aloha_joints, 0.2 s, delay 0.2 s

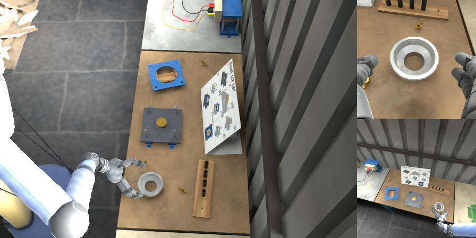R joints 84 65 -146 127 29 -74 -166, 602 -462 107, 68 -33 -65, -43 -90 1, 135, tips 0 -80 177, 15 78 178, -15 78 178. Torso joints 926. Base. Camera 500 -1226 1811, 20 50 -84, 93 -38 -1
[1.466, 1.137, -2.551, 2.219, 0.499, -1.294, -2.903, 0.89, 0.000, -0.080, 0.177, 0.015, 0.078, 0.178, -0.015, 0.078, 0.178, 0.926, 0.000, 0.000, 0.000]

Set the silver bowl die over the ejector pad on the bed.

[1.453, 1.137, -2.528, 2.198, 0.466, -1.277, -2.879, 0.89, 0.000, -0.080, 0.176, 0.015, 0.078, 0.178, -0.015, 0.078, 0.178, 0.926, 0.000, 0.000, 0.000]
